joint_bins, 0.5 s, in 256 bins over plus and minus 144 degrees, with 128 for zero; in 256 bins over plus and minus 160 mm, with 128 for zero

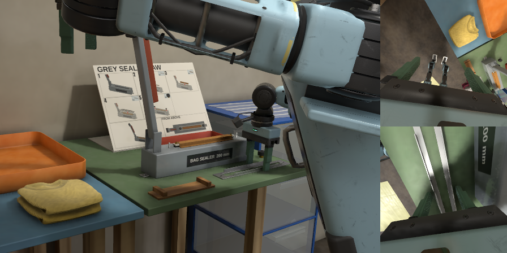R joints -38 34 45 131 53 -89 -50, 139 -502 16, 2 0 -100, 71 -70 2, 59. L joints 119 9 -71 76 -85 112 -110, 496 20 379, 0 0 -100, 0 -100 0, 110. Torso joints 464. Base. Camera 177 868 441, 12 -97 -23, -99 -13 4

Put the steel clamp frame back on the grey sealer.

128 128 128 128 128 128 128 80 128 128 128 128 128 128 128 255 128 128 128 128
